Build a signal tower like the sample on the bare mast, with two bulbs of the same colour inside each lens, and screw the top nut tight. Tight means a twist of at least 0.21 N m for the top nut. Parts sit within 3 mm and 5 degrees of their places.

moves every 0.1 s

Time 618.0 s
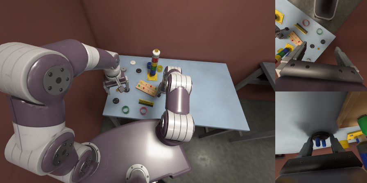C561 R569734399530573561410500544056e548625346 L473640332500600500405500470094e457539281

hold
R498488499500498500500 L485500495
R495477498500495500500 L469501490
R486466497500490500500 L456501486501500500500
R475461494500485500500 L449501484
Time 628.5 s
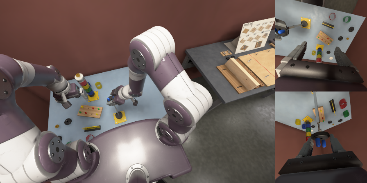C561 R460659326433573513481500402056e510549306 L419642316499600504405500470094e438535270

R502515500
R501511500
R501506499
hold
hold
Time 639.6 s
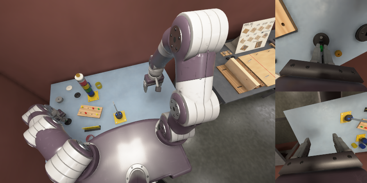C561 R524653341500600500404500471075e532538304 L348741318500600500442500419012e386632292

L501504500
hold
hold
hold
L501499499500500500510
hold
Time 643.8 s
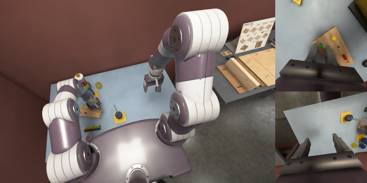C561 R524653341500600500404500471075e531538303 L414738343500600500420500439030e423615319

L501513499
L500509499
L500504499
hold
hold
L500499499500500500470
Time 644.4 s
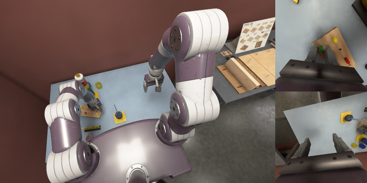C561 R524653341500600500404500471075e531538303 L414741343500600500420500439030e423619318

hold
hold
hold
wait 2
L500490498500499501500
L497481496500498501500
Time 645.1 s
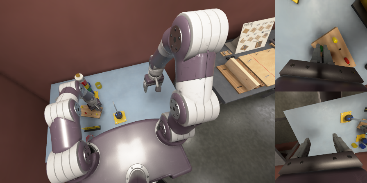C561 R524653341500600500404500471075e531537303 L414740342500600500421500439012e423618318

L487475489500495500500
L476475482500493499500
L466477476500492500500
L459480473499492500500
L455485472499492500500
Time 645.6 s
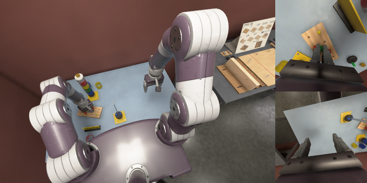C561 R524653341500600500404500471075e531538303 L400728333500600501428501430012e412605313

L452491474500492500500
L451498475500493501500
L450503476499494501500
L450509478499495501500
L452513481500496500500
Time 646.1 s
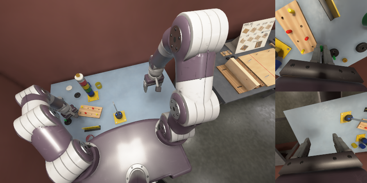C561 R524653341500600500404500471075e531538304 L375728321501600500437500422012e394607302

L454516483500496501500
L459516485500497501500
L469512489500498501500
L480508493
L491503496
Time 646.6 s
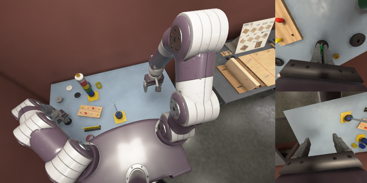C561 R524653341500600500404500471075e532538304 L356735315501600500441501419012e386619293

hold
L501499500
hold
hold
hold
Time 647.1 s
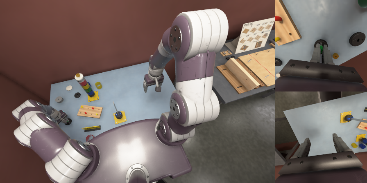C561 R524653341500600500404500471075e531538304 L355736314500600500441500419012e386619293

L501505500
L502511500
L502512500
L501509500
L501507500
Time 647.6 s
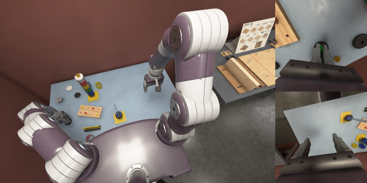C561 R524653341500600500404500471075e532538304 L355741314500600500441500419012e386625293

L501507500
L501504499
hold
L501500499
hold
L501500500500500500510
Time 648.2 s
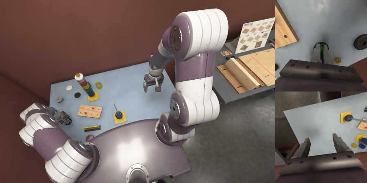C561 R524653341500600500404500471075e531538304 L355742315500600500441500419012e386627292

hold
L501497499
L501488499
L502478499500501501500
L508473500500504501500
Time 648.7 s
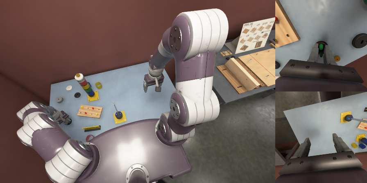C561 R524653341500600500404500471075e532538304 L356738314500600500441500420022e386622293

L517474499500508500508
L529473499501512500500
L540473498501514500500
L547475496500515500500
L550479495500516500500
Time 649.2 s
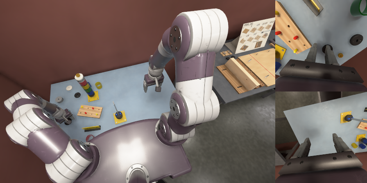C561 R524653341500600500404500471075e531538304 L371725314498600502425500434030e392603297

Re500500499 L551483494499516500500e520474514
L552487493499516499500
L552491492499516499500
Re500500499 L552494491498516499500e523490519
L547497493498514499500e524495519
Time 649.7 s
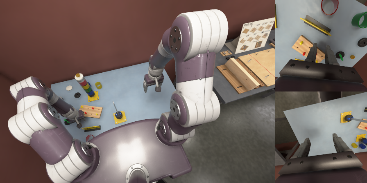C561 R524654341500600500404500471075e531538303 L398719310499600501409499458030e403593305

L539499495499512499500e523499515
L528500497500509499500
L518501498500506499500
L509501498
hold
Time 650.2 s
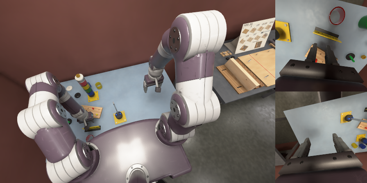C561 R523655341500600500404500471075e531538304 L411720309500600500404500471030e412593310

hold
hold
B505505500
B513513500
B522523500
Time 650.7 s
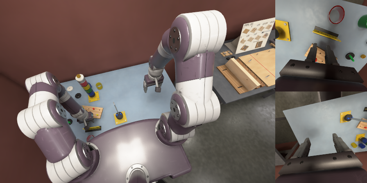C561 R523654341500600500404500471075e529538305 L410720310499600500404500471030e409593311

B530532500
B536539499
B541543499
B544546500
B544547500
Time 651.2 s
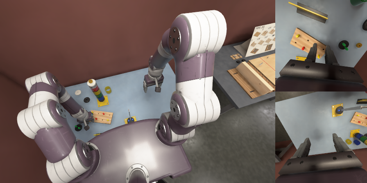C561 R524654341500600500404500471075e531538304 L412720309500600500404500471030e412593310

B542545499
B538540499
L502498498 B533535500
B526527500
B517518500
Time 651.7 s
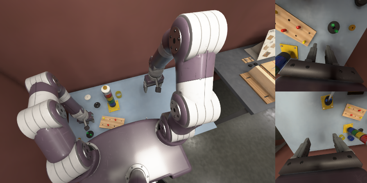C561 R524654340501600500404501471075e533538303 L413721309500600500404500471030e414593309

hold
hold
hold
hold
hold
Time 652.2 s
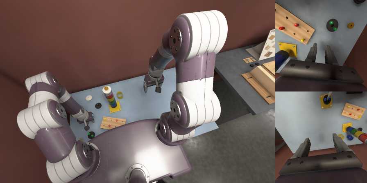C561 R523654341500600500404500471075e530538304 L411720309500600500404500471030e411593311

hold
hold
hold
hold
hold
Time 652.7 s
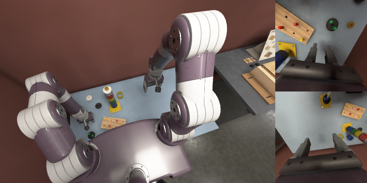C561 R524654341500600500404500471075e531538304 L412720309500600500404500471030e412593310

hold
L511502498500503500500
L524504497500506500500
L537506496500510500500
L545507495500513500500
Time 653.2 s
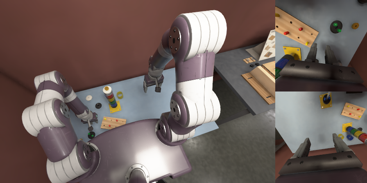C561 R524654341500600500404500471075e531538304 L421722308500600500402500479030e420595313

L548508494500515500500
L549509493500517499500
L549509493500517499500
L549508494500517499500
L548508494501518499500
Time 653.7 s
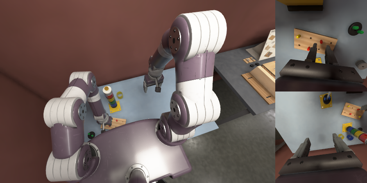C561 R523654341500600500404500471075e531538304 L446727306499600499400499509030e447601319

L547509493501517499500
L541509493500515499500
L534508495500512499500
L523507496500509499500
L514504497500506498500
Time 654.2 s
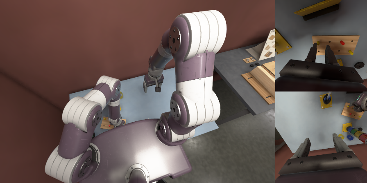C561 R523654341500600500404500471075e530538304 L465731303499600500406499533030e470606315

L506502498
L502500499
hold
hold
hold
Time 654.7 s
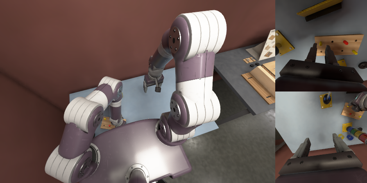C561 R523654341500600500404500471075e531538304 L467732303500600500406500535030e472606314

L500509500
L501517500
L501520500
L501517501501500500500
L500513500
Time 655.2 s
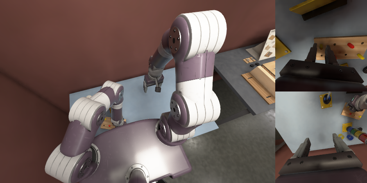C561 R523654341500600500404500471075e531538304 L468741304500600500406500535030e472614314

L500509500
L500504499
hold
hold
L499500499500500500470
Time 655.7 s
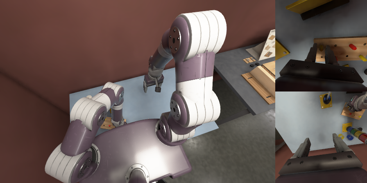C561 R523654341500600500404500471075e531538304 L468742304500600500406500535029e472617314

hold
hold
hold
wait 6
L499490499500499500500
L497480500500497500500
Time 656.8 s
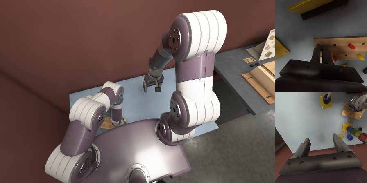C561 R523655341500600500404500471075e531538304 L467740304500600500406500534012e472615314

L489474503500493500500
L478472506500489500500
L467474511500486500500
L459478516500485501500
L455483521500486501500
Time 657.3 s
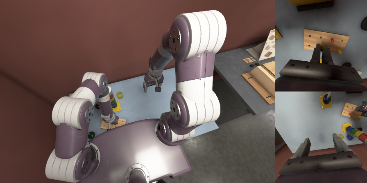C561 R523655341500600500404500471075e531538304 L452727310501600500401501513012e456602318

L454488523500487501500
L455494526500487501500
L456498529500488501500
L458502532500489501500
L460505534500489501500
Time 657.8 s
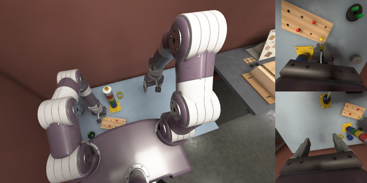C561 R523654341500600500404500471075e531538304 L429726325500600500400500491012e433599319

L463509536501490500500
L466511538501490500500
L469513540501490500500
L472514541500491501500
L477514539501492501500
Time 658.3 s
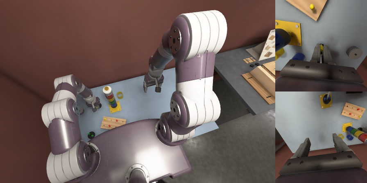C561 R524654341500600500404500471075e531538304 L413733345501600499403500474012e423610320

L482512536501493501500
L488509527501495500500
L493505518501496500500
L497502509
hold
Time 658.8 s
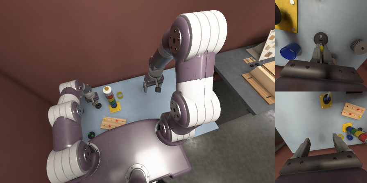C561 R524654341500600500404500471075e531538303 L408737356501600500406500467012e421621320

hold
hold
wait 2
L500505500
L500511501
L501512501
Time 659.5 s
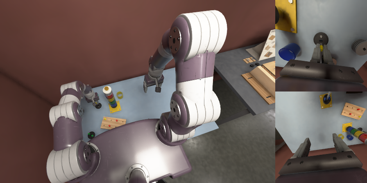C561 R524654341500600500404500471075e531538304 L408739356501600500406500467012e422624320

L500508501
L500507500
L500508498
L501505499
hold
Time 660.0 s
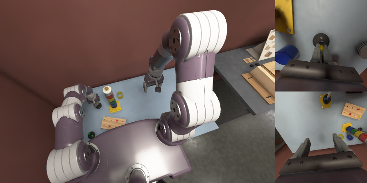C561 R524654341500600500404500471075e531538304 L408743357500600500406500467012e422629319

hold
L500500499
L500500499500500500510
hold
hold
hold
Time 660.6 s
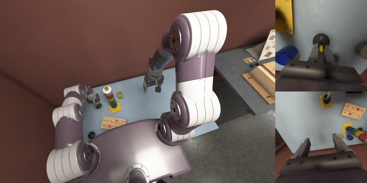C561 R524654341500600500404500471075e531538304 L408744357500600500406500467022e422630319

L500496499
L500485499
L501474496
L506470484499499500500
L512472469499498500508
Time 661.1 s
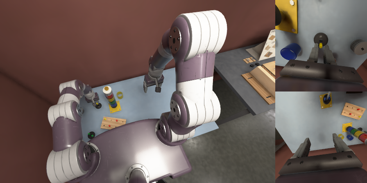C561 R524654341500600500404500471075e531538303 L409735354500600500406500466022e422618320

L518478458498498500500
L523484452
L528492451498502499500
L531499453499505499500
L532505460500508500500
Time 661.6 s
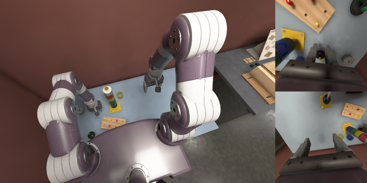C561 R524654341500600500404500471075e531538304 L422729331501600499405500468030e426603319

Re500500500 L530508467501510500500e519504505
L523507477501509500500e515506505
L515505486500506500500e510505502
L507502493500503500500e505503501
hold
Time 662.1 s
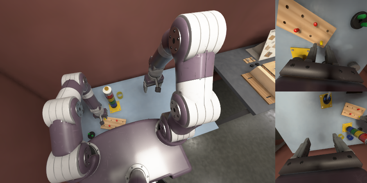C561 R523655341500600500404500471075e531539304 L432732321500600500402500480030e433605320

hold
hold
hold
L500509499
L500518499
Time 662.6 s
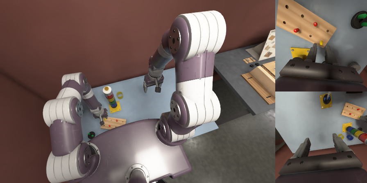C561 R523655341500600500404500471075e531539304 L432734321500600500402500480030e433607320

L500520498
L499517499
L499513499
L500509499
L501504499
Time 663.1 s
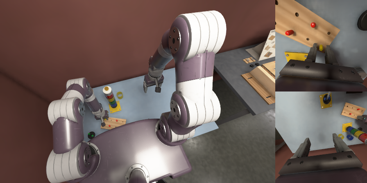C561 R524655341500600500404500471075e531539304 L432742321500600500402500480030e433616320

hold
L500500499
L500500499500500500470
hold
hold
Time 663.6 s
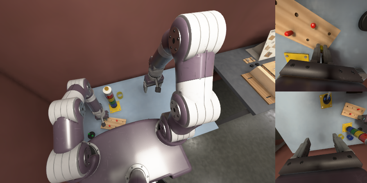C561 R523655341500600500404500471075e531539304 L432743321500600500402500480012e433616320

hold
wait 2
L499488499
L497476499500499500500
L491474500500497500500
L485478504500495500500
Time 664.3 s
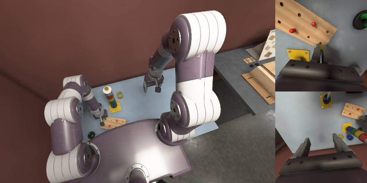C561 R523655341500600500404500471075e531539304 L430736321500600500402500479012e431609320

L480487517500495500500
L477497531500496500500
L476504539499496500500
L477506543500496500500
L478507542501497500500
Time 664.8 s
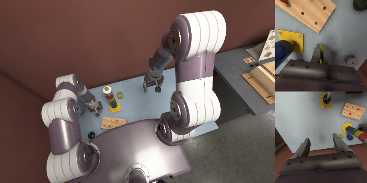C561 R524655341500600500404500471075e531539304 L419734337500600499404500471012e424610320

L481507537501498500500
L486505527
L491503517501499501500
L496501508
hold
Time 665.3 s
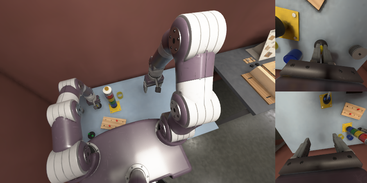C561 R524655341500600500404500471075e531539304 L412737350500600500405500468012e423618321

hold
hold
hold
L501506499
L502512499
L501511499
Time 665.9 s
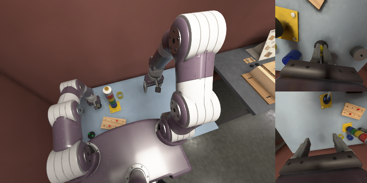C561 R524655341500600500404500471075e531539304 L412740350500600500405500468012e423620320

L501508499
L500508499
L500508499
hold
hold
